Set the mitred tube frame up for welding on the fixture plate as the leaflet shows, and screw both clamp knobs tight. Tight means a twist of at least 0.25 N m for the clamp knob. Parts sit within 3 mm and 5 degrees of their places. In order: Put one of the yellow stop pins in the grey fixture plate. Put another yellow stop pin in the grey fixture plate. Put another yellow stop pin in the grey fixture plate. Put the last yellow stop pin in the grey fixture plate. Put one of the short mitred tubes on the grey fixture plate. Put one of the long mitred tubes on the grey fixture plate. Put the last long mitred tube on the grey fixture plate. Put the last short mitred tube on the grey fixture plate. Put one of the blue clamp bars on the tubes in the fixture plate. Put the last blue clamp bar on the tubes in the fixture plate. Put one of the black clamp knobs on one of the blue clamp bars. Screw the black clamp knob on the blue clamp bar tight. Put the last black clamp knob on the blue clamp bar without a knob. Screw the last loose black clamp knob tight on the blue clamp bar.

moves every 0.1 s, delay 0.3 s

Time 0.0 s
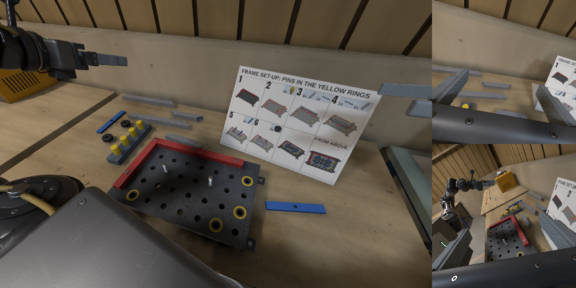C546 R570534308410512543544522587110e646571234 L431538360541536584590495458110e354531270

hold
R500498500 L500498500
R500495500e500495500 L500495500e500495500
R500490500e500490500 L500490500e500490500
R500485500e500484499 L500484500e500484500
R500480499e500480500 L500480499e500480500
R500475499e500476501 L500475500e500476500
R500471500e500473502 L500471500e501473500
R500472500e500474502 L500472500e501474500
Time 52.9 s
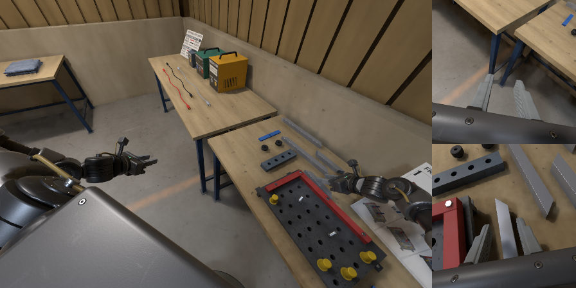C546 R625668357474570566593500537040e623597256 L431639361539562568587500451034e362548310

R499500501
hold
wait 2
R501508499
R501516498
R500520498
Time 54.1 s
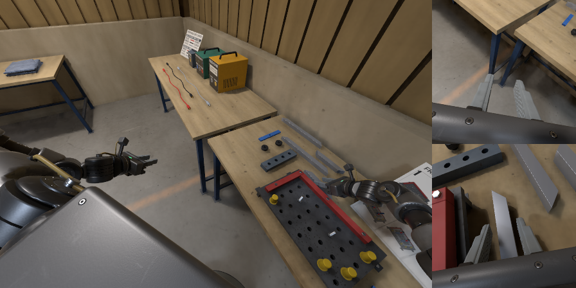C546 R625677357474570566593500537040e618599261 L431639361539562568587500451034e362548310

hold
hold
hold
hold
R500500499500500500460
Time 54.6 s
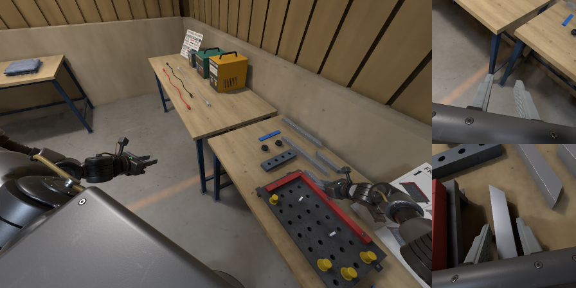C546 R625680357474570566593500537040e614599264 L431639361539562568587500451034e362548310

hold
hold
hold
hold
hold
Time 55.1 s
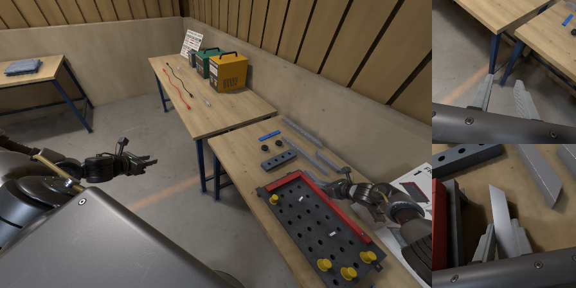C546 R625680357474570566593500537025e615600263 L431639361539562568587500451034e362548310

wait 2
R500486500
R499471500
R498457500500502500500
R494452499500505500500
R489453497500511500500e521503469
R484458496500515500500
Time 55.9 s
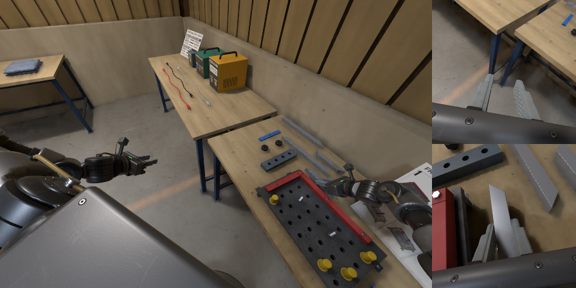C546 R625673357474570566593500536025e620599258 L431639361539562568587500451034e362548309

R481467496501519500500
R480476496501519500500
R479484495501520501500
R480488495500520501500
R479492495500520500500
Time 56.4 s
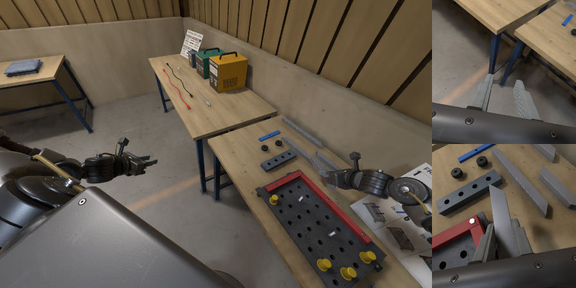C546 R617652355494570571600499510025e629602244 L431639361539562568587500451034e362549310

R479494494500520500500
R480497494500520500500
R480498494500520500500
R480499493500520499500
R479500493500520499500
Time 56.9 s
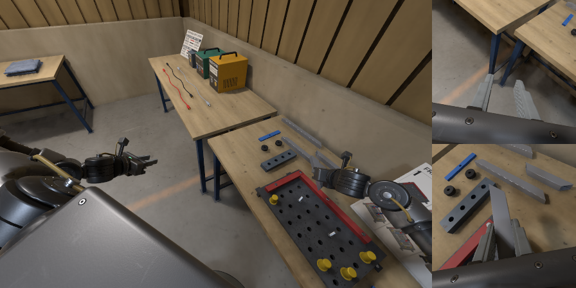C546 R608648352515570569598500478025e626607244 L431639361539562568587500451034e362548310

R479501493500520500500
R479501493500520500500
R479501492499520500500
R479501492499520499500
R479503491499521500500
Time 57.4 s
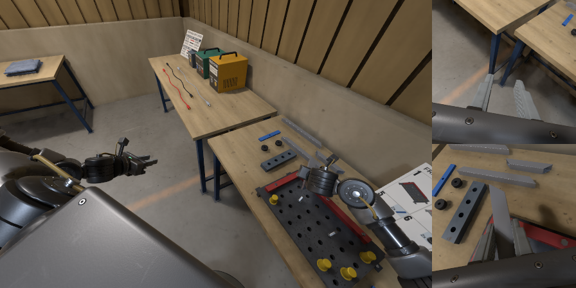C546 R599648349538570560584501446025e614614250 L431639361539562568587500451034e362548310

R479505491500521499500
R478509491500520500500
R479512492500519500500
R484516494500515500500
R489518496500509499500
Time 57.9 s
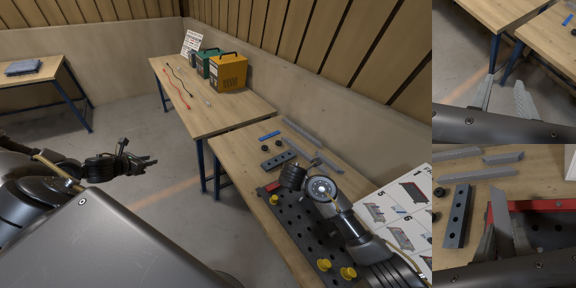C546 R588649345557570543560500420025e598620257 L431639361539562568587500451034e362548310

R496512497500504500500
R499505498
hold
hold
hold
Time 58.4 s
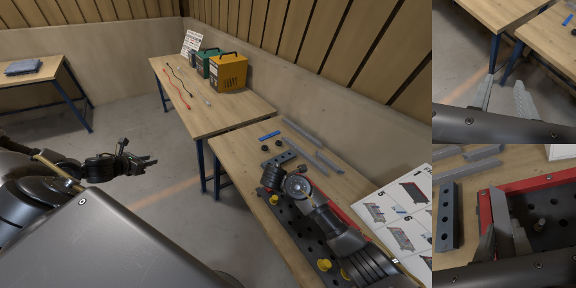C546 R583656342564570532544500410025e590620262 L431639361539562568587500451034e362548310

R499502500
R499505500
R499509500
R500512500
R500514499
R500515499
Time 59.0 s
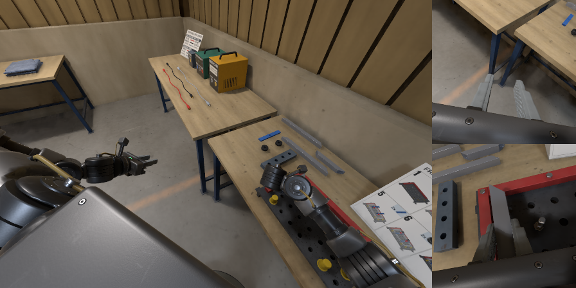C546 R582658342564570532544500410025e590620262 L431639361539562568587500451034e362548310

R500515500
R500513500
R500508500
hold
hold
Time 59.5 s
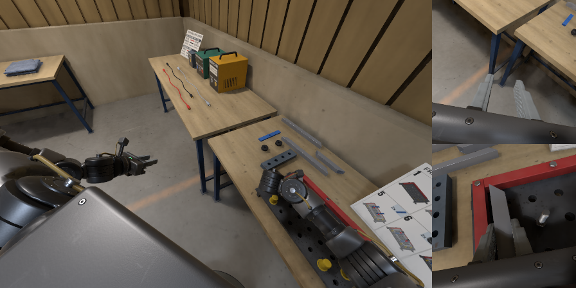C546 R582665342564570532544500410025e590619263 L431639361539562568587500451034e362548310

R500500499499500500514
R500500499499500500504
hold
hold
R500499500
